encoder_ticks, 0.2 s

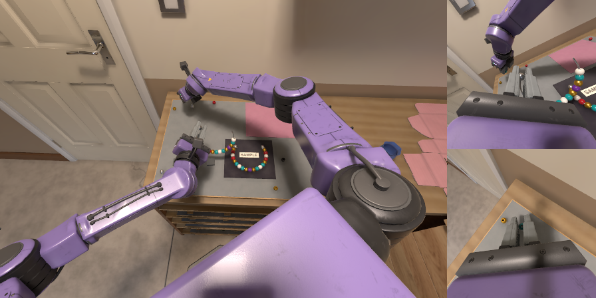R joints 75 32 84 55 60 40 14, 749 -249 870, 61 10 -78, 18 -98 1, 14. L joints 58 12 84 97 -43 53 46, 495 -193 972, 72 -68 -14, -63 -56 -54, 13. Torso joints 803. Base. Head -32 58. Camera 109 -37 1504, 44 -28 -85, -54 -84 0
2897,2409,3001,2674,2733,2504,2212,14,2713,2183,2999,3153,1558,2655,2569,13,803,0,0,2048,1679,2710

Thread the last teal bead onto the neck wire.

2973,2548,2958,2933,2648,2651,2290,0,2713,2183,2999,3153,1558,2655,2570,0,803,0,0,2048,1679,2710
